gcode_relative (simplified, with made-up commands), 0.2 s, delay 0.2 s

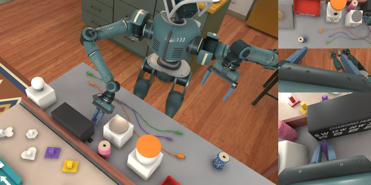R 586 -192 49, 62 -14 -77, -22 -98 0, 18. L 395 303 381, 24 -12 -96, -42 -91 1, 110. Base. Camera 1220 214 1097, -65 -20 -73, -40 91 12

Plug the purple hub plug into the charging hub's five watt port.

T1 G91 G1 X3.6 Y-0.8 Z-0.5 A0.0 B0.0 C0.0 S7.5
